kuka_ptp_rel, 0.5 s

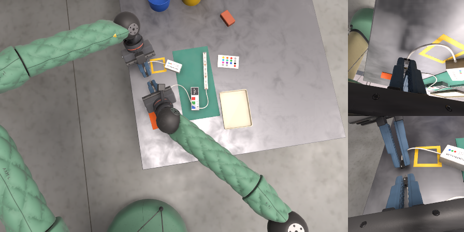R joints 82 -8 -93 88 -133 42 43, 645 535 32, 29 76 -58, 93 -36 0, 9. L joints -41 110 21 94 -40 77 -110, 661 584 33, -20 -53 -82, 94 -35 0, 9. Torso joints 559. Camera 517 290 1036, 10 10 -99, 71 -70 0

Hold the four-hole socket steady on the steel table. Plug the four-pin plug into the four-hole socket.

R: PTP_REL {A1 -0.19, A2 -0.95, A3 -0.06, A4 -1.55, A5 0.45, A6 -0.79, A7 -1.06}
R: GRIP(0.4)
L: GRIP(0.0)
